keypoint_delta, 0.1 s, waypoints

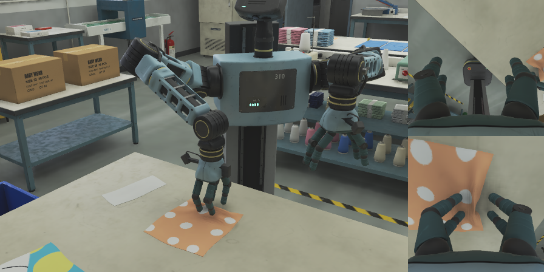R 12 571 953, 0 100 0, 53 0 85, 44, tips 19 -31 131, 19 29 131, -19 30 131, -19 -30 131. L 311 427 905, 0 100 0, -99 0 -16, 112, tips 19 66 131, 19 -66 131, -19 -66 131, -19 66 131. Camera 593, -1 37 93, 100 2 0

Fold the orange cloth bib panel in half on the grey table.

R501496502499501496503501503t500500500i500502500m500501500r500498500 L501500500499499501499500501
